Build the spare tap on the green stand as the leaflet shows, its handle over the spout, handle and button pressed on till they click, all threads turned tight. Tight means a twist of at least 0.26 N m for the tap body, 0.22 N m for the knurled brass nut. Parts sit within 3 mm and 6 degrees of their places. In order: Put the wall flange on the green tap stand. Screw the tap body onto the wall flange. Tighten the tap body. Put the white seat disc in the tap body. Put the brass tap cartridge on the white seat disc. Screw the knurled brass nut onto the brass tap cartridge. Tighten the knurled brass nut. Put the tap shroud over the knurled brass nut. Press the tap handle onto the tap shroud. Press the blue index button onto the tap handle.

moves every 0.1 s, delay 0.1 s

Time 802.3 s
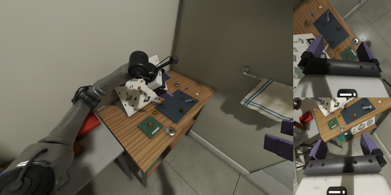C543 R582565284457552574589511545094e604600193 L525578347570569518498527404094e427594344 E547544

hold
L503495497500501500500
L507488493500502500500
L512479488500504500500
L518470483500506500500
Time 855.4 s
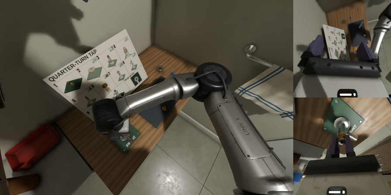C561 R472620273500600497600500507019e549572302 L468517325550569552549526417094e401551281 E496562

hold
hold
R500500500500500500512
hold
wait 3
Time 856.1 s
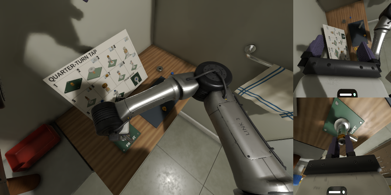C561 R472621273500600500600500507019e548571302 L468517325550569552549526417094e401551281 E496562

hold
R501496500501500500500
R502489501501499501500
R506487505504497502500
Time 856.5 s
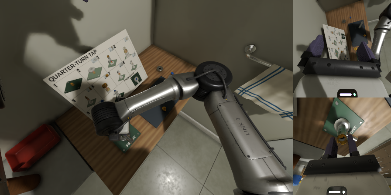C561 R472620273500600500600500507031e549570302 L468517325550569552549526417094e401551281 E496562

R513491510508495504500
R520495514510492506500
R525497517511490506500
R528498519511488505500e541492500
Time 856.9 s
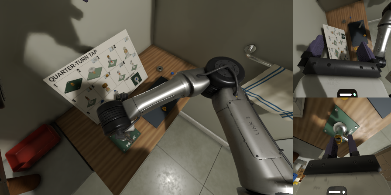C561 R477616276493599510599505515031e556567302 L468517325550569552549526417094e401551281 E496562

R531499521510486504500e544492497
R534500522509485503500
R536502523508485502500
R537503523508485501500
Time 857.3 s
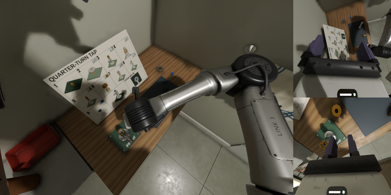C561 R490615285483596523593508535031e575564301 L468517325550569552549526417094e401551281 E496562

R538504523507484501500
R539506523505484500500e553500480
R540508523503483498500
R538509522501484497500
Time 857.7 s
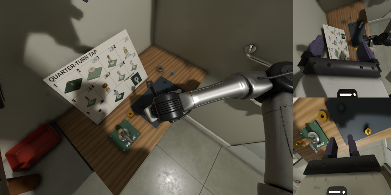C561 R505617294476593527584505554031e599565295 L468517325550569552549526417094e401551281 E496562

R532510518500486497500
R525511514499489497500
R517511510500493498500
R510509506501496499500
